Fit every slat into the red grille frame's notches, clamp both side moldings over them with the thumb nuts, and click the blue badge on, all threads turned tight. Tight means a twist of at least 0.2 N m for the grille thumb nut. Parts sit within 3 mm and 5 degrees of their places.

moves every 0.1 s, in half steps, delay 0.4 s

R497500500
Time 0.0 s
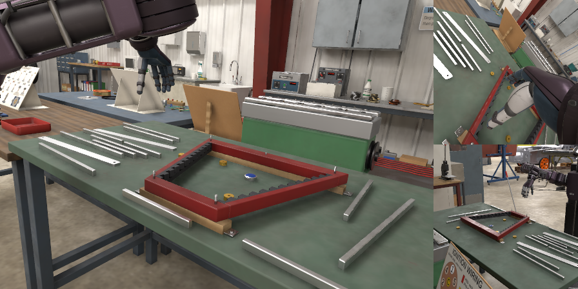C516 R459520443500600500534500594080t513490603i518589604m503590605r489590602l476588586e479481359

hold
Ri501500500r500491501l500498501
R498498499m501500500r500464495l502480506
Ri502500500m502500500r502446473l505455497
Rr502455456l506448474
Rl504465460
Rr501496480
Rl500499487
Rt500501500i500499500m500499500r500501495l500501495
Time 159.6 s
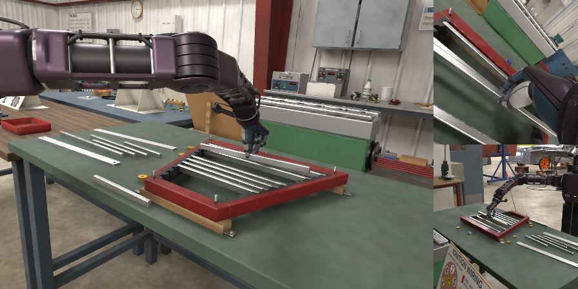C516 R528563460500600500561500580007t512530605i520549606m505550605r491535547l482536542e488501381

R495512497
R493508495
R491502491
R490498490
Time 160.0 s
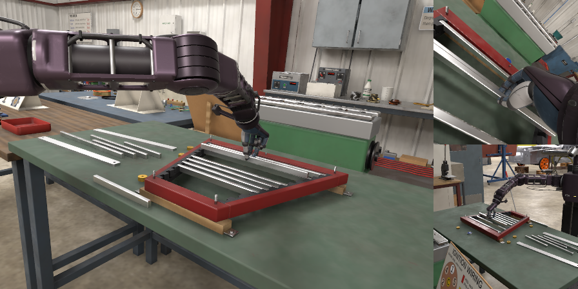C516 R528565459498600502563500577007t512530605i520549606m505550605r491535547l482536542e488502381

R491496491
R488496496
R487496501
R486498502
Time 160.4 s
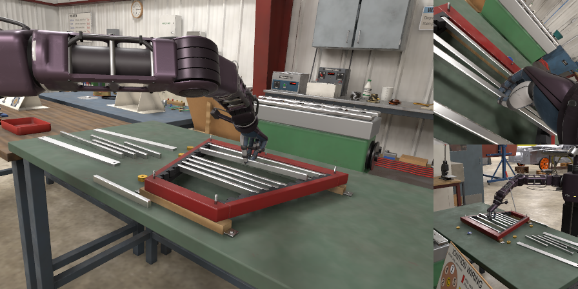C516 R527567458498600502563500577007t512530605i520549606m505550605r491536547l482536542e489503380

R488498504
R492500504
R498502506
R500504507
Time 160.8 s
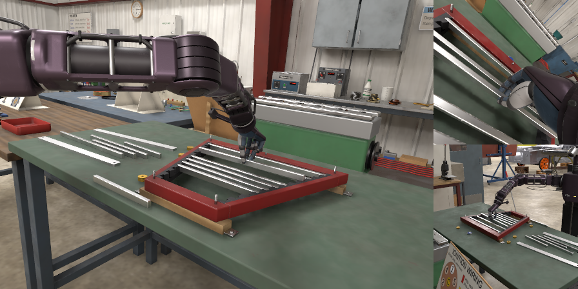C516 R526567458499600502563499577007t513530605i520549606m505550605r491536547l482536542e489502379

R501504506
R499504504
R500502503
R498502499
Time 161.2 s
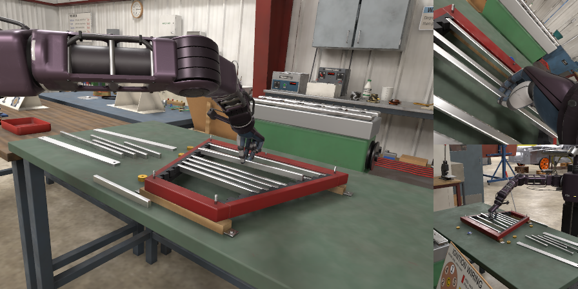C516 R525567459499600502563500577007t512530605i520549606m505550605r491536547l482536542e489503380

R496504495e502500501
Re502498501
R497500498
hold
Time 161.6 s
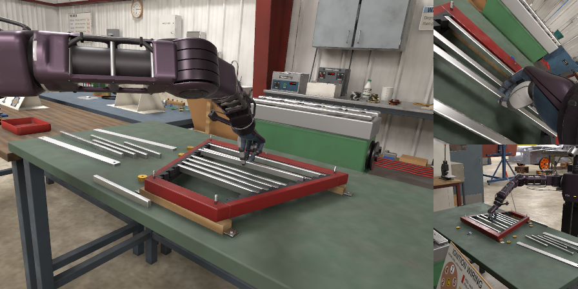C516 R526569460498600502563500577007t512529605i520549606m505550605r491536547l482536542e488504381

hold
hold
Rt502508498i499495499m500497499
Rt499500500i500499500m500499500
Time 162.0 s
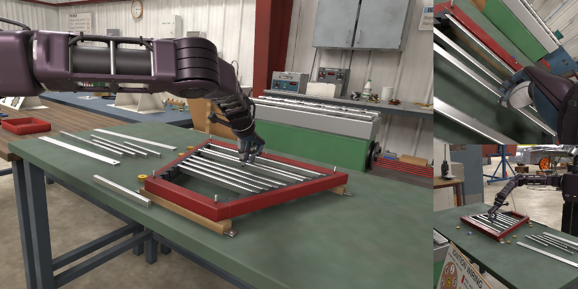C516 R526570459498600502563500577007t512530605i520549606m505550605r491536547l482536542e488503381

Rt500498500i500502500m500502500
Rt500496500i500504500m500504500
hold
Ri500503500m500502500
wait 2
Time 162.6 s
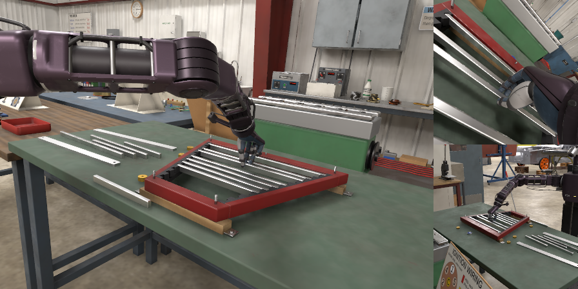C516 R526570459498600502563500577010t512528605i521550606m505551605r491536547l482536542e488503381

hold
R498496499
R498488499m500499500
R497472500i500501500r500499501l500499501
R489452502498500499500i500500499l501498502
R479430510497500498500r500498505l501498504
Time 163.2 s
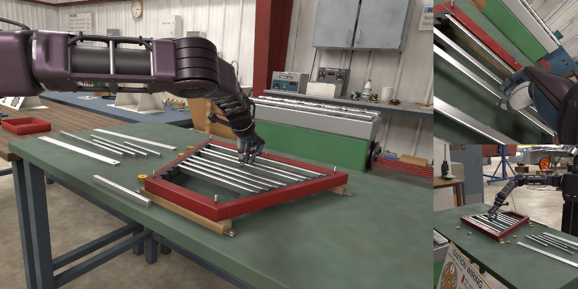C516 R526570459499600502563500577016t512525605i520554606m505553605r491536547l482536542e488503381

R455434522t500501499m500501500r500499504l501499505
R425452541l500499504e491466520
R407478552498500499500i499499500r500500502l500500503e486472534
R400490557498498499500l500499502e483480542
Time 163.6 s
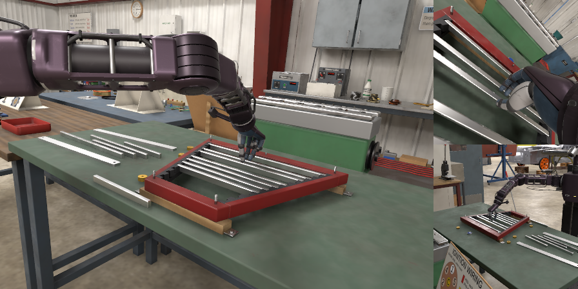C516 R525565459499600501563500577016t512525605i520554606m505552605r492535548l482535543e489501380

R401498555r500500502l500500502e480486550
R402500553e477490554
R401498555r500500502e472488558
R398498556
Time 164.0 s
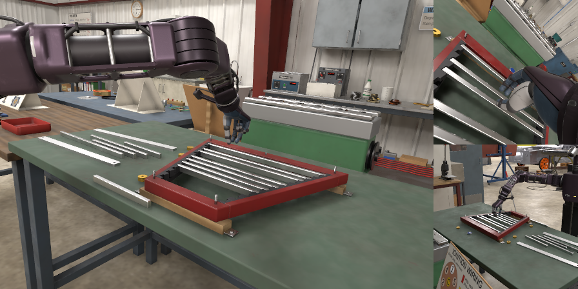C516 R512555467500600500563500577015t513526604i520554605m505553605r492534552l482533548e487495383

R398498556
R398500556500498500500r500500501
R401500555e453496564
R401498555e446498567
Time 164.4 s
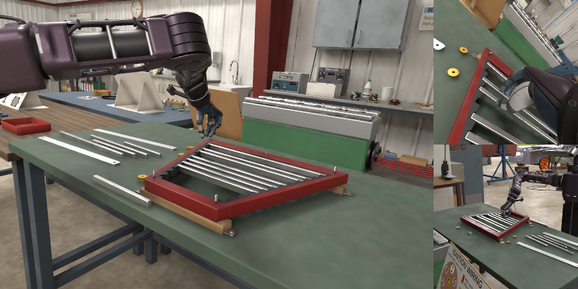C516 R493555478500600500563500578014t513526604i519553605m505553605r492534554l482533550e482492394

R401498555e441500564
R402498553e438504561
R402500553501498498500e433506558
R403504552e428512557
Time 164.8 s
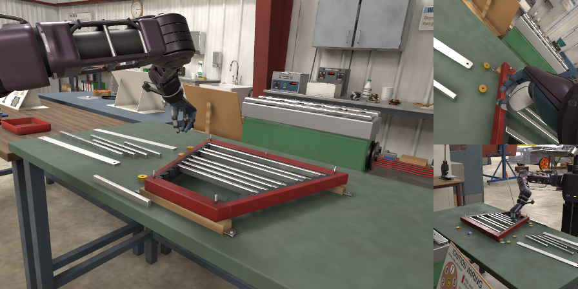C516 R472555490500600499562501578014t513526604i519553605m505553605r492534555l482533550e473491408

R415514545e432518548
R434526535
R457542524
R478554511
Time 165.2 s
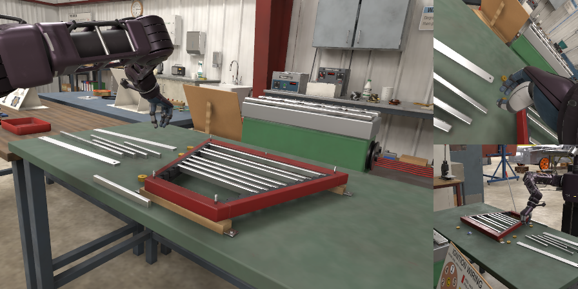C516 R452555501500600499562500579014t513526604i519553605m505553605r492534555l482533550e460492421

R491554503
R496548499
R498532499
hold
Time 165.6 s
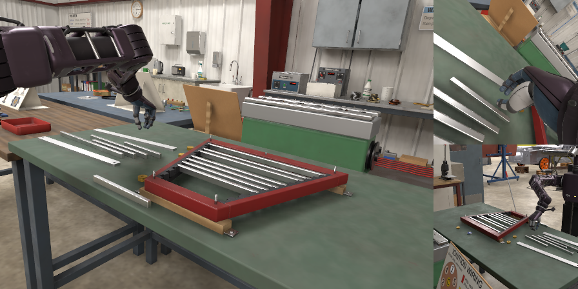C516 R438560509500600499562500579014t513526604i519553605m505553605r492534555l482533550e448497430

hold
hold
R498508499t500496500i500504500m500503500
R498518499502498501500
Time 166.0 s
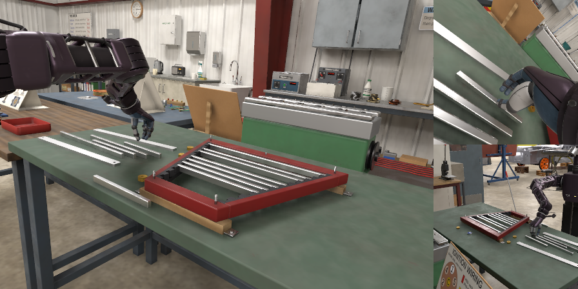C516 R437570510500600500562500579014t513526604i519553605m505553605r492534555l482533550e446504431

R498526499
R498528499
R498526499
R498522499e499526502
